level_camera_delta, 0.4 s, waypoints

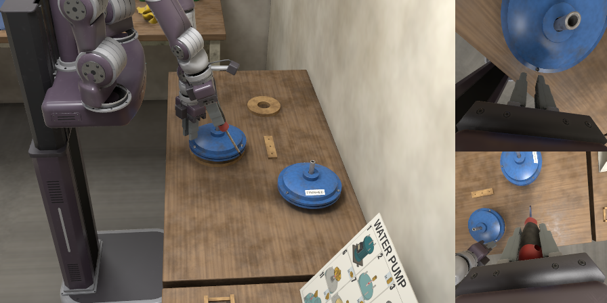R -10 777 1158, 34 94 3, 9 0 -100, 33. L -98 982 1363, -3 100 0, 66 2 -75, 19. Base. Camera 1080, 1 61 79, 100 -2 0

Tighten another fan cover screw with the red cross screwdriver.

R500500499500500500469 L502522487500515497500 B500500500
